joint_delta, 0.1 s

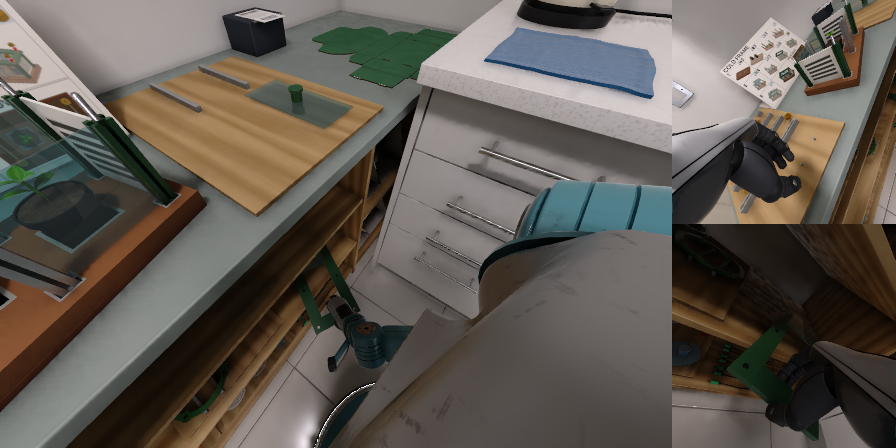R joints 0 17 -35 102 135 56 -99, 385 -180 337, 7 -1 -100, 93 -37 7, 31, tips 14 24 124, 23 70 125, 6 71 126. L joints 106 116 -35 115 121 -91 -5, 381 458 942, 0 1 -100, -96 29 0, 20, tips 15 -30 124, 24 -65 125, 7 -65 125. Torso joints 21. Base. Head -47 54. Camera 270 -54 1053, 40 -43 -81, -73 -69 0

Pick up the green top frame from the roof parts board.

R497500500500490497507485t504527491i498485496m499485494 L502502499501501500499501t500500500i500500500m500500500 B453499500 E500500
